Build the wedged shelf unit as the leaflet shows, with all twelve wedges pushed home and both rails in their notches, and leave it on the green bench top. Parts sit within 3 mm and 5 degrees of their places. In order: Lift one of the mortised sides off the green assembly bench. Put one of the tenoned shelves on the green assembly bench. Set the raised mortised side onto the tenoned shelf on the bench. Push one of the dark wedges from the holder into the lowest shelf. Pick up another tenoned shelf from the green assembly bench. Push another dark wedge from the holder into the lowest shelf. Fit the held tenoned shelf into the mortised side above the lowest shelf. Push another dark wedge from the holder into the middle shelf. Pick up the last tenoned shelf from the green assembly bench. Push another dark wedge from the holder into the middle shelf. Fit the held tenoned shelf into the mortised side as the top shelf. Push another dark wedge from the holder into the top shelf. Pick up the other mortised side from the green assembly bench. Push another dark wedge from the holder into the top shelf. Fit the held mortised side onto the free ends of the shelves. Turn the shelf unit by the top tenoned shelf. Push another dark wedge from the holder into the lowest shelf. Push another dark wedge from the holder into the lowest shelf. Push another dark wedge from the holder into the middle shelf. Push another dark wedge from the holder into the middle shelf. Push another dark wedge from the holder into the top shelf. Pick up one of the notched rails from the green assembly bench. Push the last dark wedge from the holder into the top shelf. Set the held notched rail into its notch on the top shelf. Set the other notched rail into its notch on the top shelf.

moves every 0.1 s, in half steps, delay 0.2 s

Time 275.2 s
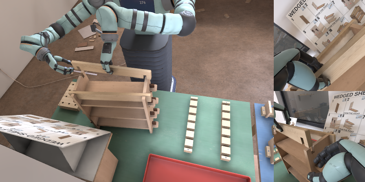C553 R407639396577562515520500402020t513523604i518555605m503556605e365644478 L457630377496600499518501598007t514472605i520453606m504451605e534610407

hold
hold
hold
L506496504
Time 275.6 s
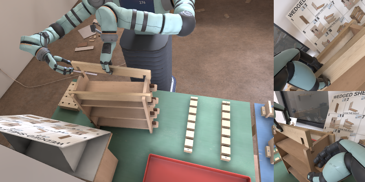C553 R407639396577562515520500402020t513523604i518555605m503556605e365644478 L457630377496600499518501598007t514472605i520453606m504451605e534610407

L508496503
hold
hold
Li496515494m500506497
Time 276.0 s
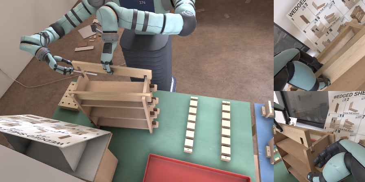C553 R407639396577562515520500402020t513523604i518555605m503556605e365644478 L458630377496600499518501598007t514472605i520453606m504451605e535610407

hold
L502498504498494496500
L500500504498482492500
L499502503498480492500
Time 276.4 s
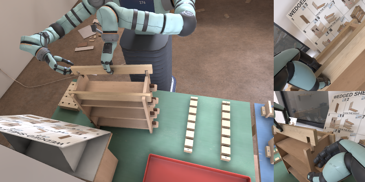C553 R407639396577562516520500402020t513523604i518555605m503556605e365644478 L458630377497600499516501599006t515471604i518452607m504452604e534609407

L499502503497490495500
L502502504t502480492m500503498
L505504502
L505508502
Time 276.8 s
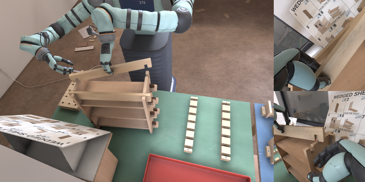C553 R407639396577562515520500402020t513523604i518555605m503556605e365644478 L457631377502600498507502600006t516471604i517452607m503453604e531607408

L504512503
L504516503t501481493i499517493
L504516503
L504512503
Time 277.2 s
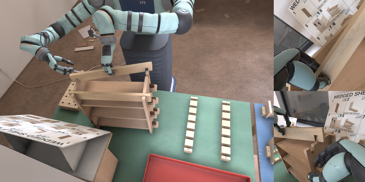C553 R407639396577562516520500402020t513523604i518555605m503556605e365644478 L457635377502600498507502600006t515471604i516452607m503452604e532608408

L503508501
L503506501
L504506503t500481492m500503499
L504504503
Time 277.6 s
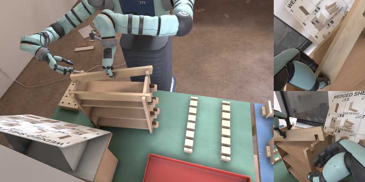C553 R407639396577562515520500402020t513523604i518555605m503556605e365644478 L457638377502600498508502600006t515471605i514452606m503452604e532610408

L504502503
hold
hold
hold
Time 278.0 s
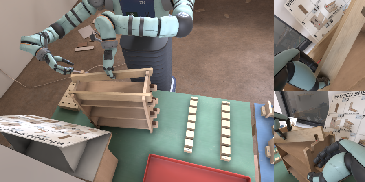C553 R407639396577562515520500402020t513523604i518555605m503556605e365644478 L457639377502600498507502600006t514471604i514452606m503452604e532611407

L501486502501500493500t499481493
L498474501503502483500
L496470500503502479500
L496472502501502479500
L501474502497504486500
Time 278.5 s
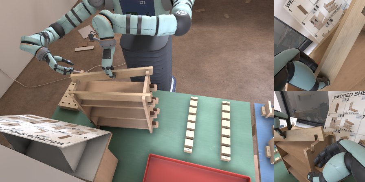C553 R407639396577562515520500402020t513523604i518555605m503556605e365644478 L457636376510600499508500600006t513471604i514452606m503452604e527606409

L505474504495506491500
L505480506494508496500
L507486505493508499500t499481493i502518493
L506490504496506500500
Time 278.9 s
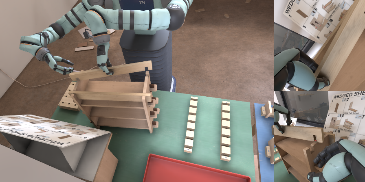C553 R407639396577562515520500402020t513523604i518555605m503556605e365644478 L457631377519598497512501599006t513471605i514452606m503452604e525603411

L504492503
L502494504498502501500
hold
hold
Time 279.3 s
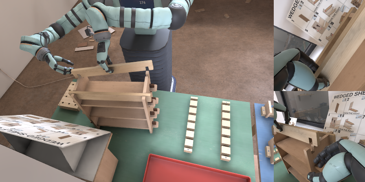C553 R407639396577562516520500402020t513523604i518555605m503556605e365644478 L457630377519598493515504599007t511472605i514453606m503452604e526603410

hold
L502496504499502503500e501514497
L502494504498504505500
L502496504498504505500
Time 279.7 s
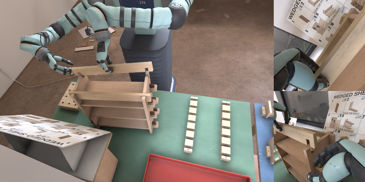C553 R407639396577562515520500402020t513523604i518555605m503556605e365644478 L457629377519598493516504599007t511472605i514453606m503452604e526604410

L503498501499504503500
hold
L502498504500502500500
hold
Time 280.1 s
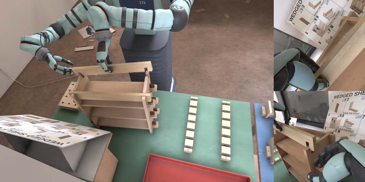C553 R407639396577562515520500402020t513523604i518555605m503556605e365644478 L457630377516598491519506598007t510472605i514453606m503452604e527605409

L504496503501502502500
L504496503t501480492i503517492m500503499
hold
hold
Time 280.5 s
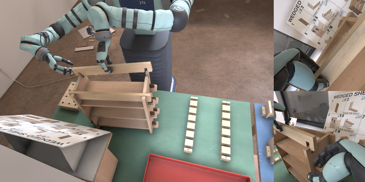C553 R407639396577562515520500402020t513523604i518555605m503556605e365644478 L457630377515598491520505598007t511472605i514453606m503452604e528606409

L504502503501500502500
L505508502503500505500i501516493
L505510502501502506500
L504512503500502504500
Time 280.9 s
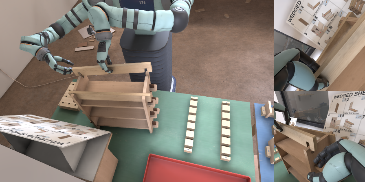C553 R407639396577562515520500402020t513523604i518555605m503556605e365644478 L457631377514599492520505598007t511471605i515452606m503452604e529607409

L504510503500500504500i503518493m501503499
L503508501500500504500
L504508503502500504500
L502508504503500505500i499515494
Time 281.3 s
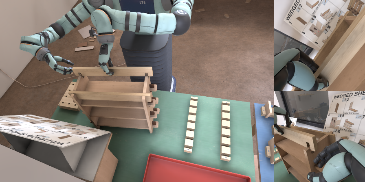C553 R407639396577562515520500402020t513523604i518555605m503556605e365644478 L457634377510599492520506598007t511471604i516452606m503451605e530609408

L502512504501500506500
L504514503
L504516500501502502500
Li501517493m500505498
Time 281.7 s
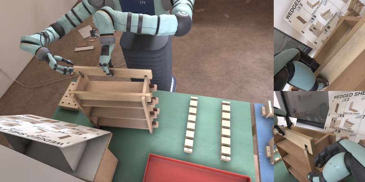C553 R407639396577562515520500402020t513523604i518555605m503556605e365644478 L457635377506600492519506598006t510470604i516452606m503450605e531611408

L503510501503500501500t503482494
Li499516494
Lt503482493i495512495
hold
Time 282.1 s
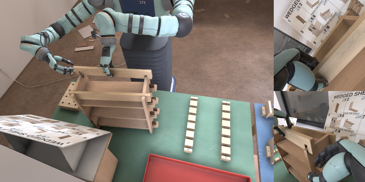C553 R407639396577562515520500402020t513523604i518555605m503556605e365644478 L457636377506600493519505598006t510471604i523453606m503451605e532612407

Lt504481492i495513494
L504500503498500501500
L504496500498498501500t506482493i497515494
L506494499498496501500
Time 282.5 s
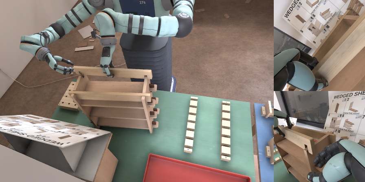C553 R407639396577562515520500402020t513523604i518555605m503556605e365644478 L457636377505600493519506598006t509470604i519452606m503450605e532612407

L504492500500494500500
L503490501500494500500
L504490503498494501500
L504490503498496501500t507481493i497515494
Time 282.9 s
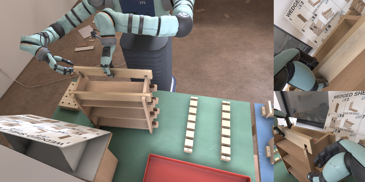C553 R407639396577562515520500402020t513523604i518555605m503556605e365644478 L457636377506600493516506599007t510471604i520452606m503450605e531610408

L504490503501496502500
hold
hold
R508484494501512502500t500497500i500503500m500503500
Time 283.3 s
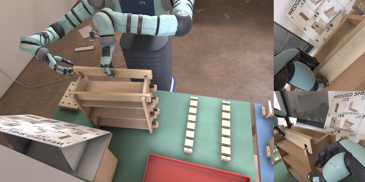C553 R407639396577562515520500402020t513523604i518555605m503556605e365644478 L457635377505600493513506599007t511471604i520453606m503450605e531610408

R512472485502524504500 L504494503
R512466480501530506500
R514462479501532506500 L504496503t507480493
R516462478502534504500
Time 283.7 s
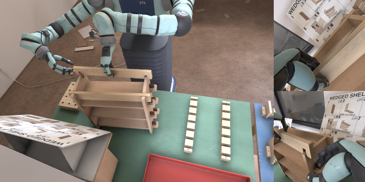C553 R408636393577563507508501400025t513520604i518558605m503558605e364641479 L457635377505600493513506599007t511471604i520453606m503450605e531610408

R516464478502534504500
R520480481500524504500
R523496488499514503500
R524508494
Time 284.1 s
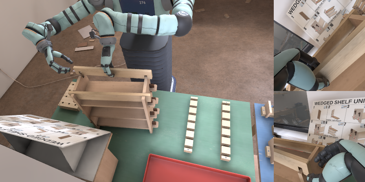C553 R411629387575566489484503401026t513520604i518558605m503559605e363635477 L457635377505600493513506599007t512471605i520453606m503450605e531610408

R525514496t500503500i500498500m500497500 Lt508480492m500506497
R523516497t500505500i500495500m500495500
R522512500m500495500
R514506502t500504500i500495500m500495500
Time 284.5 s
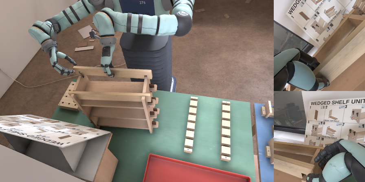C553 R416632385574566486480502402023t513521604i518557605m503557605e364636476 L457635377505600493513506599007t512471605i520453606m503451605e531610408

Rt500503500i500495500m500495500
Rt500503500i500495500m500495500 Li497515493
Rt500504500i500495500m500495500
Rt500502500i500495500m500495500
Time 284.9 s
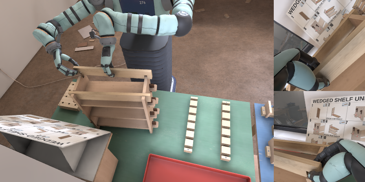C553 R418633385574566486480502402012t513526604i518551605m503551605e365637476 L457635377505600493513506599007t512471605i520453606m503451605e531610408

R503498501t500501500i500498500m500499500 L502496504
Rt501511496i499493497m500496498
Rt502523491i499487494m500493496
Rt503529486i499483491m501491495 Lt508480492i494516493
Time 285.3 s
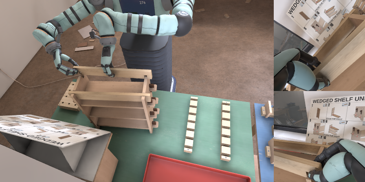C553 R418634385574566486480502402008t513527604i517547605m503548605e365637476 L457635377505600493513506599007t513471605i522453606m503451605e531610408

Rt503528487
Rt503528487i499483492m501490495
hold
hold
R501496502
hold
Li494517492m501506497
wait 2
R501498502 L502498504
R502500499498498501500 L502500504
R501502497498496501500 L502502504
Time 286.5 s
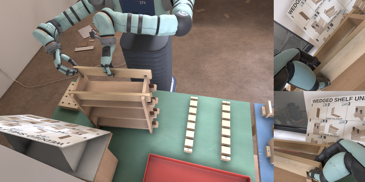C553 R418634385574566486480502402006t513528604i518546605m504547605e365637476 L457635377505600493513506599007t514471605i523454606m503451605e531610408

R500504496498496501500 L501504502
R500506491500494500500 L501504502
R499506489500494500500 L501506502i493518491
R500506491500496500500m500493496 L501508502
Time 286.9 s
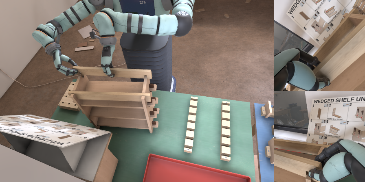C553 R417634384574566488483501401006t515527604i518546605m504546605e365638475 L457636377505600493512507599006t514471604i523453606m503450605e531610408

R501506493
R503502496498498501500
Lt507480492i496518493
R505494504
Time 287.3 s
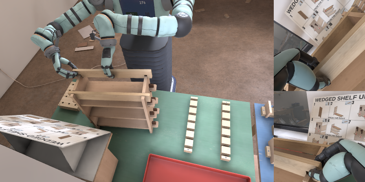C553 R417636382575566490485501401006t514528604i518547605m505547605e366639474 L457637376505600493513506599007t515471605i520453606m503451604e531611408

L505496504
Li499516493
hold
hold
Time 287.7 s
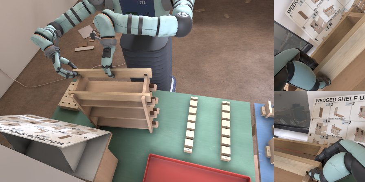C553 R417635382574566490486501401006t513528604i518547605m505547605e366639474 L457637377505600493513506599007t515471605i516453606m503451604e532611408

Lt505480492i501514494
R504498503 L504498503
R504502503499500503500 L504502503
R504504503 L504506503
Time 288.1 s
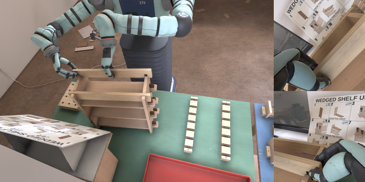C553 R417636382574566490486501401006t513528604i518547605m505547605e366639474 L457637377505600493513506599007t515471605i515453606m503452604e532611408

R504504503 L504506503t504480492
R504504503498500501500 L504504503
R504502503 L501504502
R502502504 L501502502t503480492
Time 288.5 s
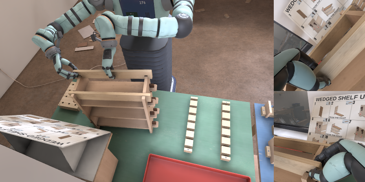C553 R417637382574567489485500401006t513528604i518547605m505547605e366640474 L457639377505600493513506599007t515471605i515453606m503451604e532612407

L504502503
R503502501
R503502501501500502500t503527487i498482491m499490495
L501502502
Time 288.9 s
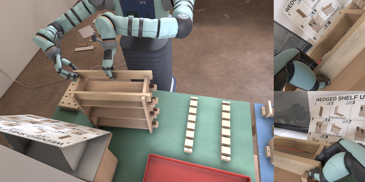C553 R417638383574567489486499401006t514529604i518547605m505548605e366641474 L457640377505600493513506599007t514471605i515452606m503451604e532612407

Lt502480492i501515493
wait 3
R502502504 L504500503
hold
Lt502481492i503516494m501505498
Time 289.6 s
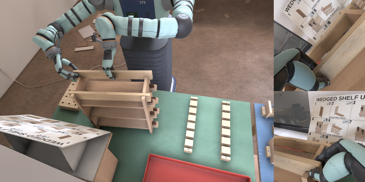C553 R417637383573567489486499401006t514529604i518547605m503548605e366640474 L457640377505600493513506599007t513471604i514452605m503451604e532612407

R502504504 L502500504
L502502504
hold
R503504501 L501502502
hold
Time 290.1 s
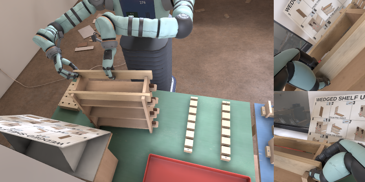C553 R417637383573567489486499401006t513529604i518547605m502548605e366640474 L457640377505600493512506599006t514471604i519452606m504451604e532612407

L501502502500500500500
Lt500481493
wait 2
R503502501 L501500502
R503500501 L503498501
hold
R504500500t502527488i499481491
hold
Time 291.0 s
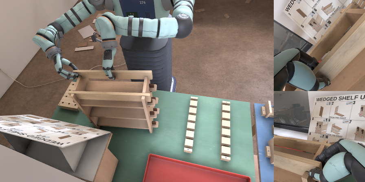C553 R417637383573567489486499401006t513529604i518547605m502548605e366640474 L457640377505600493512506599007t514471604i519453606m504451604e532612407

R504504503 L504500503
L503502501
R503506501
L501504502
hold
